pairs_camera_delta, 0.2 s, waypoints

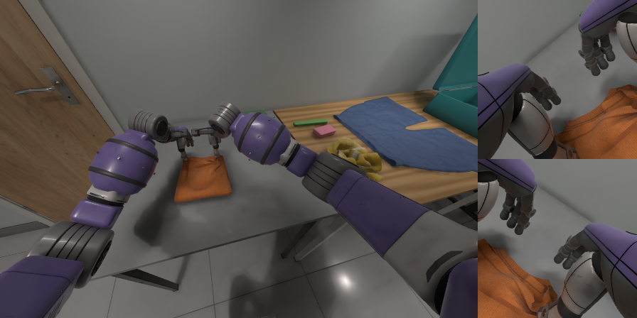R -96 -43 628, -8 69 72, -28 -71 65, 65, tips 15 7 124, 21 87 125, 4 87 125, -13 87 122. L -197 -33 618, 8 68 73, 0 73 -68, 65, tips 15 -7 125, 21 -87 126, 4 -87 125, -13 -87 122. Base. Head -11 47. Camera 1284, 0 -68 -73

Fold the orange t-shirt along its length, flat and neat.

R: position x=+1 y=+2 z=-7 rotation rx=-3.1 ry=+0.3 rz=-0.3 grip=+5 thumb thumb_x=+0 thumb_y=-2 thumb_z=+0 index index_x=+0 index_y=+2 index_z=+0 middle middle_x=+0 middle_y=+2 middle_z=+0 ring ring_x=+0 ring_y=+2 ring_z=+0 | L: position x=+2 y=+2 z=-7 rotation rx=-3.2 ry=+0.4 rz=-0.4 grip=+5 thumb thumb_x=+0 thumb_y=+2 thumb_z=+0 index index_x=+0 index_y=-2 index_z=+0 middle middle_x=+0 middle_y=-2 middle_z=+0 ring ring_x=+0 ring_y=-2 ring_z=+0 | head pan=+0.1 tilt=+0.0
